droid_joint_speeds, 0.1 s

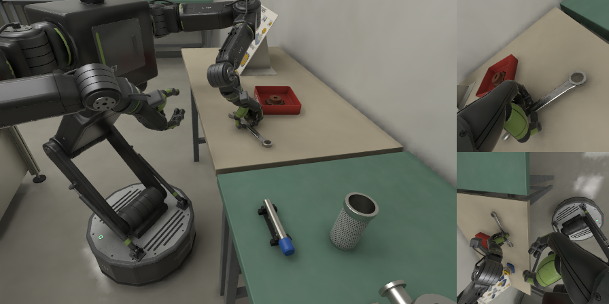R joints 90 69 -89 129 -58 48 -50, 348 -73 1014, -8 100 -4, 12 -3 -99, 36, tips 15 21 124, 24 72 125, 6 72 125, -10 40 66, -22 39 60. L joints 100 28 -116 112 68 -96 143, 451 163 847, -1 -2 -100, -53 -85 2, 6, tips 18 -31 106, 18 -61 108, 7 -44 67, -10 -40 59, -21 -40 54. Torso joints 361. Base. Camera 740 -534 1325, -36 70 -61, 87 49 4

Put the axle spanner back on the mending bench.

[0.00, 0.00, 0.00, 0.00, 0.00, 0.00, 0.00, 0.63, 0.000, 0.000, 0.000, 0.000, 0.000, 0.000, 0.000, 0.000, 0.000, 0.000, 0.000, 0.000, 0.000, 0.000, 0.000, 0.03, 0.01, 0.03, 0.01, 0.04, -0.03, -0.02, 1.00, 0.000, 0.000, 0.000, 0.000, 0.000, 0.000, 0.000, 0.000, -0.009, 0.000, 0.000, 0.000, -0.003, -0.010, -0.014, 0.000, 0.000, 0.000, 0.00]
